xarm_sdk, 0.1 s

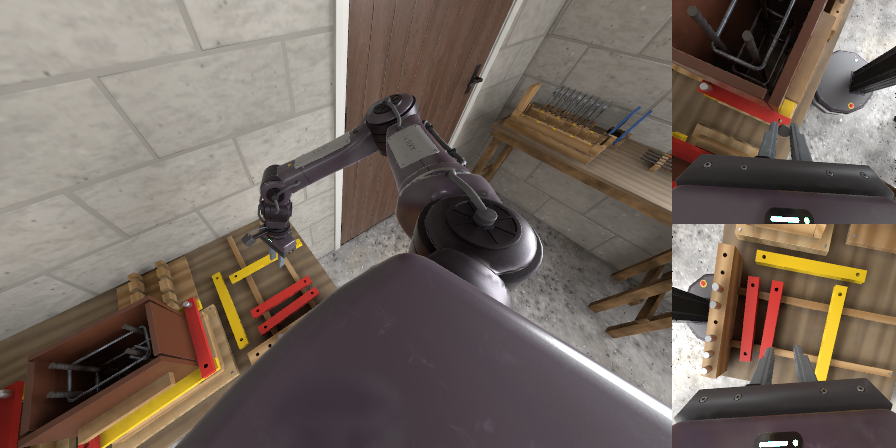R 461 -197 172, 0 26 -97, 100 0 0, 27. L 458 376 239, 2 -38 -92, -100 -6 0, 16. Base. Camera 103 -56 812, 38 -46 -80, -77 -64 0
right.set_servo_cartesian([461.1, -197.3, 171.6, 179.8, -15.2, 90.1])
right.set_gripper_position(212)
left.set_servo_cartesian([457.7, 376.1, 239.5, 179.9, -22.7, -86.5])
left.set_gripper_position(127)
base.move(0.0, 0.0, 0.0)

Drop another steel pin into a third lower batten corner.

right.set_servo_cartesian([461.3, -197.1, 171.7, 179.8, -15.3, 90.0])
left.set_servo_cartesian([463.6, 371.7, 214.1, 180.3, -22.4, -84.5])
left.set_gripper_position(0)
